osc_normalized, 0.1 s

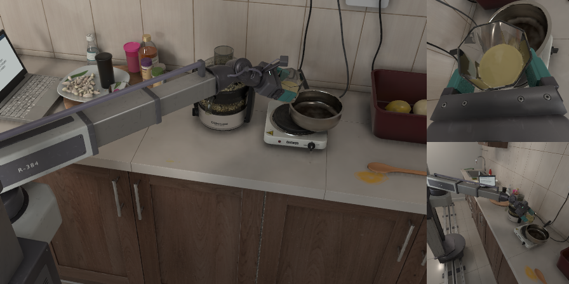R 675 -628 1094, 44 -77 -47, -90 -35 -27, 78. Base. Camera -596 -655 1892, 76 15 -63, 20 -98 0

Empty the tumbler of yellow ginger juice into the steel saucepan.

[0.118, -0.083, 0.000, 0.033, -0.057, -0.016, -0.44, 0.000, 0.000, 0.000]
